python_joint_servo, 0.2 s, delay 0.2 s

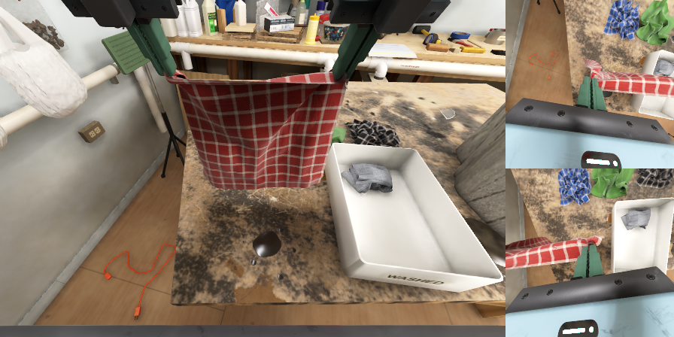R joints 148 34 -84 103 -77 98 -113, 478 -132 381, 37 3 -93, 6 -100 -1, 2. L joints 154 33 -91 101 107 -93 64, 478 126 385, 37 -4 -93, -10 -100 0, 2. Torso joints 425. Base. Head 0 47. Camera 184 0 483, 68 0 -73, 0 -100 0
right.servo_j([2.582, 0.589, -1.466, 1.790, -1.352, 1.714, -1.965])
right.gripper.move(0.002)
left.servo_j([2.688, 0.575, -1.593, 1.768, 1.868, -1.627, 1.116])
left.gripper.move(0.002)
torso.move(0.425)
base.move(0.000, 0.000, 0.000)
head.move(0.000, 0.821)

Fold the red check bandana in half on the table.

right.servo_j([2.582, 0.589, -1.467, 1.790, -1.353, 1.714, -1.966])
right.gripper.move(0.000)
left.servo_j([2.701, 0.553, -1.612, 1.751, 1.874, -1.639, 1.330])
head.move(0.000, 0.823)
